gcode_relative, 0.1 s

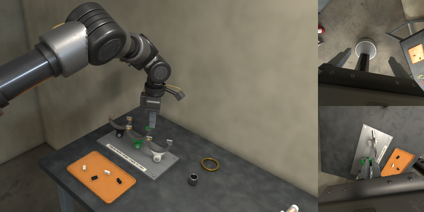R 462 -718 164, 0 -1 -100, -98 19 0, 8. L 457 -18 389, 0 0 -100, 0 -100 0, 110. Camera -307 -616 715, 84 -13 -53, -10 -99 8

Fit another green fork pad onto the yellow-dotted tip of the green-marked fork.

T1 G91 G1 X9.1 Y15.4 Z0.4 A0.1 B0.2 C0.8 S0.0
